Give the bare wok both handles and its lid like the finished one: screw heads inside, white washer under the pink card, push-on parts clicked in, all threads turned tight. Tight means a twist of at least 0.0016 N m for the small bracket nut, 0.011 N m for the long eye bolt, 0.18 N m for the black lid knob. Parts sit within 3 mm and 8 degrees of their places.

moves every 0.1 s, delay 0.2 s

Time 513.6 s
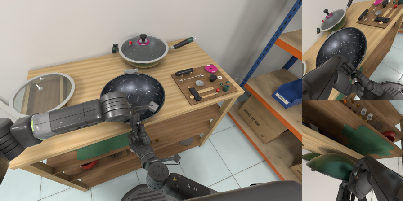C552 R487637327472459587466589531004t517534606i518561608m506544574r490540565l479539559e574628243 L486633323510597479499479402042t515483624i521424625m504428625r488429622l473429609e405587286 E490552

R500499501501497499500
hold
R500500500
hold
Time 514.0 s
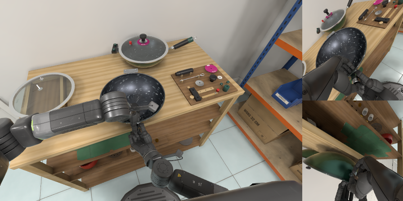C552 R487637327465459584466589529004t517534607i518561608m506544574r490540566l479539559e579627246 L486633323510597479500479402042t515483624i521424625m504428625r488429622l473429609e404587285 E490552

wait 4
Rt500504500i500496500
Ri500495500
Rt500504500i500495500m500500501
Rt500497500i501495500
Rt500499499i500499499
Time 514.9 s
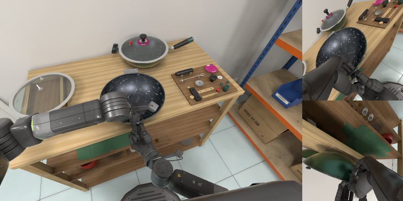C552 R487637327465459584466589529000t517536607i518558608m506544574r490540566l479539559e579627246 L486633323510597479499479402042t515483624i521424625m504428625r488429622l473429609e405587285 E490552

Rt500501498i500499498m500500498r500500498l500500499
Rt500503498i500498498m500500497r500500497l500500498
Rm500500497l500500497
Rm500500497r500500497
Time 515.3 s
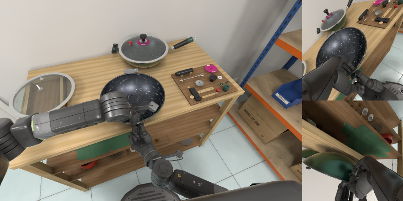C552 R487637327465459584466589529000t517535606i519556608m506544574r490540566l479539559e579627246 L486633323510597479499479402042t515483624i521424625m504428625r488429622l473429609e405587285 E490552

Rm500500497l500501498
Rr499501498
hold
hold
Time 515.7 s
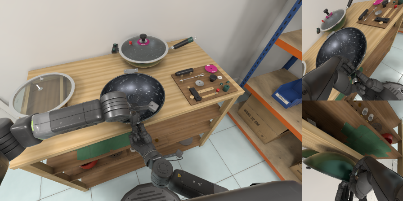C552 R487637327465459584466589530000t517536606i519556607m506544570r491540562l478539556e579627246 L486633323510597479499479402042t515483624i521424625m504428625r488429622l473429609e405587285 E490552

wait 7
Rt500501499i500499499m500500501r500500501l500500501
Rt500498500i500504500m500500502r500500502l500500502
Ri501505500m500500503r500500503
Rt497498500i503503500m500500503r500500503l500500502
Rt494500500i506500500m500500503l501500502
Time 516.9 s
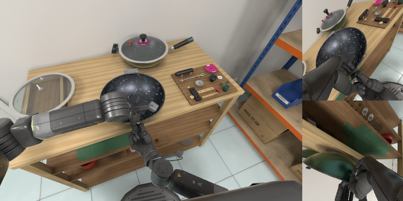C552 R487637327465459584466589530001t517535605i519558607m506544570r490541563l478540557e579627246 L486633323510597479499479402042t515483624i521424625m504428625r488429622l473429609e405587285 E490552

Rt491501500i507497500r500500502
Rt493502500i505496500m500501502l500500502
Rt497503500i502496500
Rt500505499i498495499r500500501
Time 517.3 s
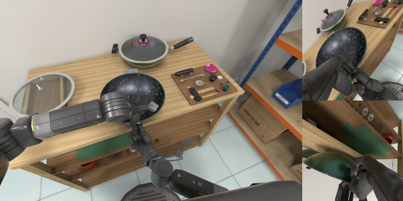C552 R487637327465459584466589530001t511535606i526558607m506544574r490541566l479540559e579627246 L486633323510597479500479402042t515483624i521424625m504428625r488429622l473429609e405587285 E490552

Rt502506499i496495499m500500501r500500501
Rt503504499r500500501
hold
Rt503502499m500500501r500500501l501500501
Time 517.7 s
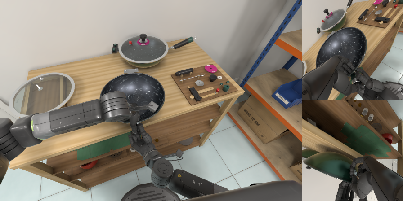C552 R487637327465459584466589529000t511538606i524552607m506544575r490541567l478540560e579627246 L485633323510597479500479402042t515483624i521424625m504428625r488429622l473429609e404587285 E490552

Ri498499499
Rt503501499i497500499
Rt503501499
Rt504502499i498499499
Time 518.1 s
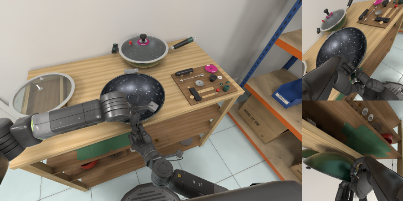C552 R487637327465459584466589529000t513538606i523553607m506544576r490541568l479540561e579627246 L485633323510597479500479402042t515483624i521424625m504428625r488429622l473429609e404587285 E490552

Ri498499499
Rt503502499
Rt501499500i499502500
Rt501497500i500504500
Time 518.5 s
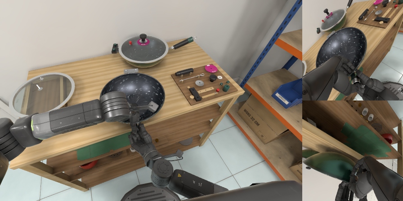C552 R487638327465459584466589529000t517537606i519555607m506544576r490541568l479540561e579627246 L485633323510597479500479402042t515483624i521424625m504428625r488429622l473429609e404587285 E490552

Rt500496500i499505500
Rt498497500i501504500
Rt495499500i505501500
Rt492501500i508498500
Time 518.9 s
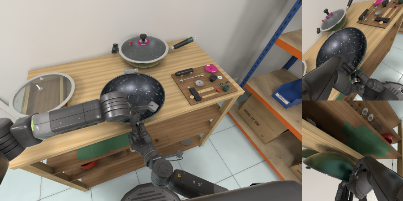C552 R487637327465459584466589529003t518534605i518559607m506544576r490541568l479540561e579627246 L486633323510597479500479402042t515483624i521424625m504428625r488429622l473429609e404587285 E490552

Rt491502500i507496500
Rt495503500i503496500
Rt499504500i499495500
Rt502506499i497495499
